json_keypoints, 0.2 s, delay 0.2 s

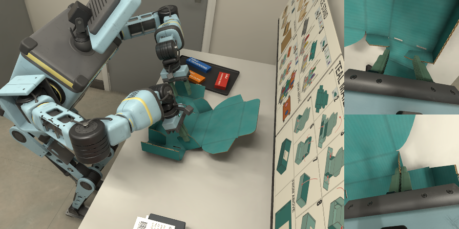R 589 -118 79, 52 -2 -86, -4 -100 0, 2. L 512 122 92, 38 -1 -93, -93 4 -38, 55. Base. Camera 702 -868 893, -17 71 -68, 96 26 4
{"right": {"points": [527.2, -116.1, 181.7, 589.6, -107.3, 79.0, 588.7, -129.2, 79.0]}, "left": {"points": [467.2, 123.1, 203.3, 477.6, 123.0, 78.0, 547.1, 120.3, 106.2]}, "base": [0.0, 0.0, 0.000]}

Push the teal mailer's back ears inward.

{"right": {"points": [487.3, -114.3, 159.6, 566.7, -105.0, 69.4, 565.8, -127.9, 69.1]}, "left": {"points": [467.0, 123.5, 197.1, 477.0, 123.5, 71.7, 547.2, 120.9, 100.2]}, "base": [0.0, 0.1, 0.000]}
